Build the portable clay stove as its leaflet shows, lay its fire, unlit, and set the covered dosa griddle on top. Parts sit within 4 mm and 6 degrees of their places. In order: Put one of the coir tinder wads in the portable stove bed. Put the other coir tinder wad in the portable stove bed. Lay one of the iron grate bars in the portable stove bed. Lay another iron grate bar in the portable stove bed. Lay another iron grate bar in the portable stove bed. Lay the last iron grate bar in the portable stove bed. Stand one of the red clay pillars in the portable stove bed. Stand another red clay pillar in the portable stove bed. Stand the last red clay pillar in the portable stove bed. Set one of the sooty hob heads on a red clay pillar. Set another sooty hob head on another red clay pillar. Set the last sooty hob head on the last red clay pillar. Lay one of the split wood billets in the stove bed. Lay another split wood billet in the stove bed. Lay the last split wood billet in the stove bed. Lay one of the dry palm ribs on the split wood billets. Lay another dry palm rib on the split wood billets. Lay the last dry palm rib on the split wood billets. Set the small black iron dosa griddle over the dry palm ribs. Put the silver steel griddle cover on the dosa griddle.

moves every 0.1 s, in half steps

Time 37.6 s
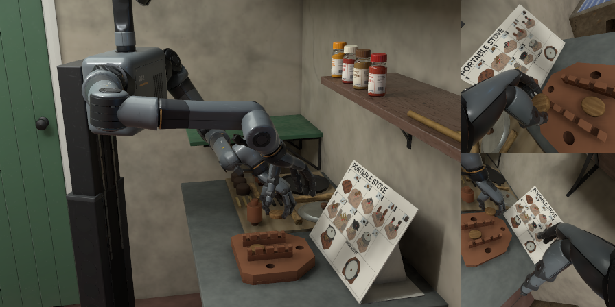C517 R530629570500600500580500560096t517487622i529606623m506607625r482607621e425568557 L529675643499600499408500538039t517481623i526426625m506426625r486457557e475630735

L491540420500484500500e493496409
L495552448500490500500
L498552475
L498540494
L499524503497500499500
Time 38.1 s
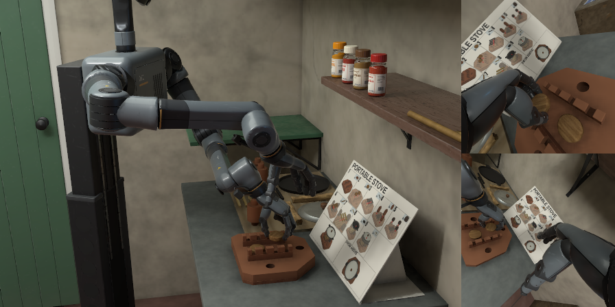C517 R530629570500600500580500560096t517487622i529606623m506607625r482607621e425568557 L528687627500600500404500528039t517481623i526426625m506426625r486457557e473629719

L499510503
hold
hold
hold
hold
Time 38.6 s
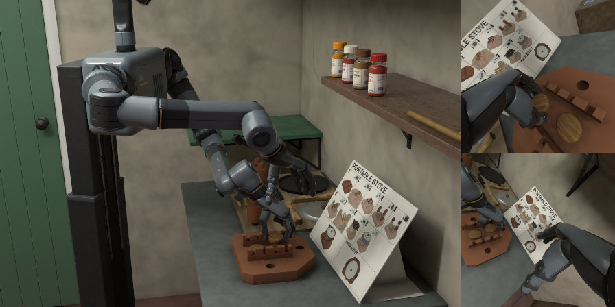C517 R530629570500600500580500560096t517487622i529606623m506607625r482607621e425568557 L528688627500600499404500528039t517481623i526426625m506426625r486457557e473630720

L500506500502500499500
L499514498501500497500
L499518498
L498520501
L498520501
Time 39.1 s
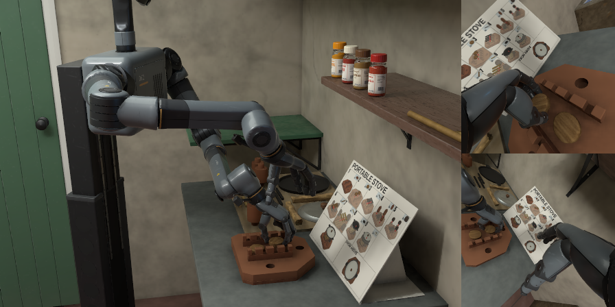C517 R530629570500600500580500560096t517487622i529606623m506607625r482607621e425568557 L528692627501600500404501528039t517481623i526426625m506426625r486457557e472630719

L500518500
L500516500
L500512500
L500508500
L500504500
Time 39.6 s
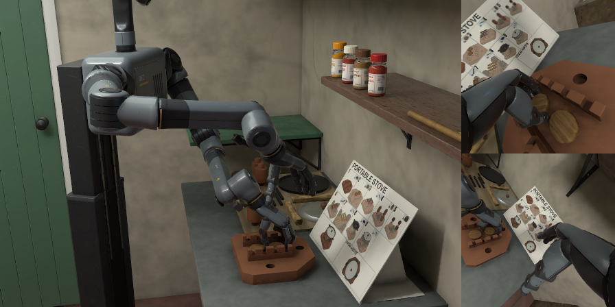C517 R530629570500600500580500560096t517487622i529606623m506607625r482607621e425568557 L528696627501600500404501528039t517481623i526426625m506426625r486457557e472630717

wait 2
Lt501492499i500504499m500504499
Lt500501500i500501500m500501500
Li500499500m500499500
Lt500501500i500498500m500498500
Lt500501500i500497500m500497500
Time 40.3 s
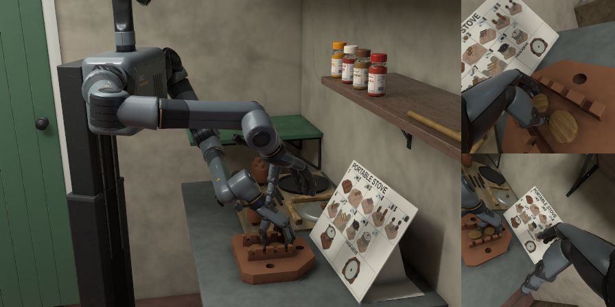C517 R530629570500600500580500560096t517487622i529606623m506607625r482607621e425568557 L528696627501600499404501528043t516483623i526424625m506424625r486457557e471630717

Lt500502500i500497500m500497500
Lt500503500
Lt500503500
Lt500503500
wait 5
L500494500
L500482500t501500500
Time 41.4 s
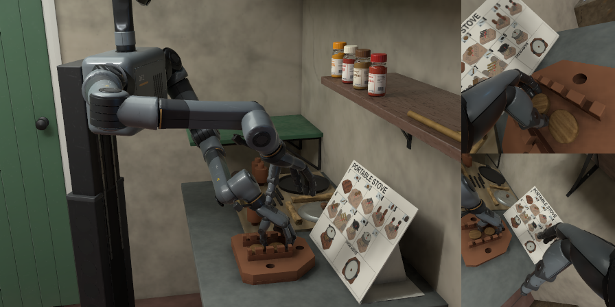C517 R530629570500600500580500560096t517487622i529606623m506607625r482607621e425568557 L528695627501600499404501528050t516487623i526421625m506421625r486457557e472630718

L500472500t500499500m500499500r500501504
L498470501t500499500r500502506
L498476501r500502507
L501488502r500501505
Lr500500503
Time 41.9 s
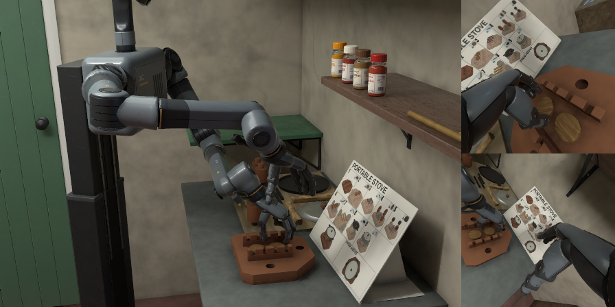C517 R530629570500600500580500560096t517487622i529606623m506607625r482607621e425568557 L527689627501600499404502528049t517487623i526421625m506420625r487460564e472630719

Lr500500502
hold
L500490500t500494500i499505500m500506500r500500501e508496505
L500472504t500489500i499511500m500511500
L501456523500498500500t500488500i499512500m500512500
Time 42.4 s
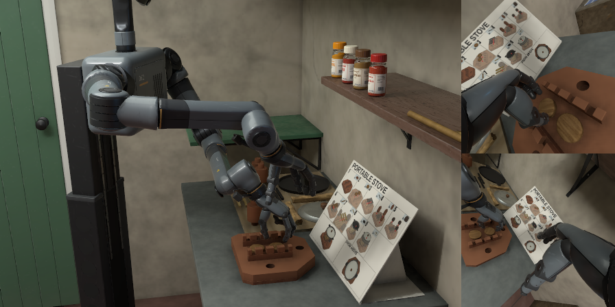C517 R530629570500600500580500560096t517487622i529606623m506607625r482607621e425568557 L528688627502600499404502528043t517484624i526424625m506424625r487460566e473630720

L502448551500496500500t500489500i499511500m500512500
L504454576501494502500t500491500i500505500m500506500
L504468595501492502500t500497500i500504500m500504500
L504484602500490500500t500497500e486508585
L504496605502490499500t500498499i500503499m500503499e484502586
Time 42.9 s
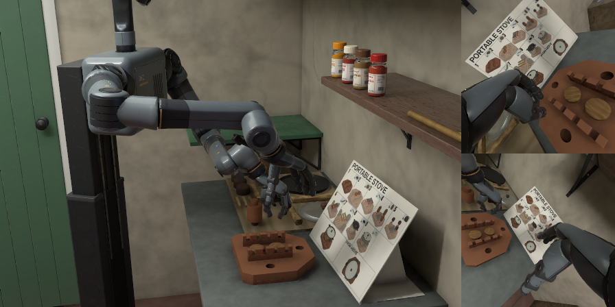C517 R530629570500600500580500560096t517487622i529606623m506607625r482607621e425568557 L528676648501600499402501522016t517470624i525437625m506437625r487460567e471632739

L506502605503488501500t500499500i500501500m500501500
L505506607501488502500
L504506605501488502500i500499500m500499500
L505506607501488502500e468486576
L505506604500486500500e470482574
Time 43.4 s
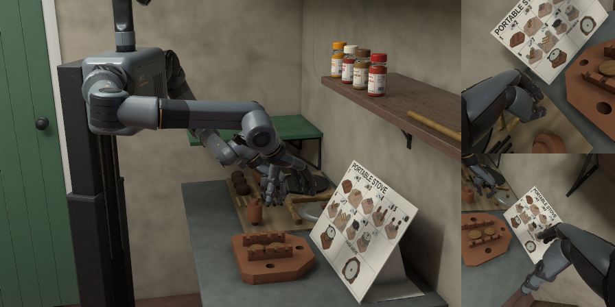C517 R530629570500600500580500560096t517487622i529606623m506607625r482607621e425568557 L529677677500600500401500511015t517469624i525438624m506438625r487460567e463631761

L505506604500486500500e467480571
L504506605503486501500e465476568
L504504602503488501500
L505506604500488500500
L504508605500488500500
